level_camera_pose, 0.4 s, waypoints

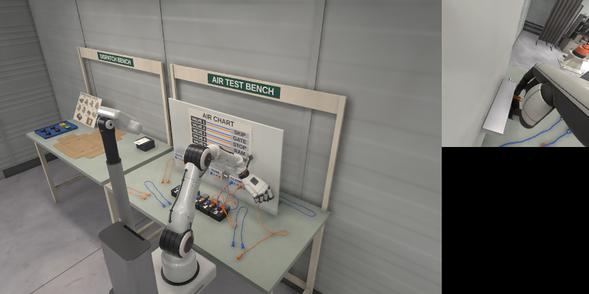R 220 1083 1414, 23 95 22, 71 0 -71, 2, tips 22 50 154, 25 83 157, 10 64 89, -14 61 80, -31 59 72. Base. Camera 2063, -1 46 89, 100 2 0
R555771604523595522571500429002t500500500i500500500m500500500r500500500l500500500 B500500500

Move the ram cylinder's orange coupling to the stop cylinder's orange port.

R555766604523595522571500429015t501492501i499510499m500499510r500497508l501497508
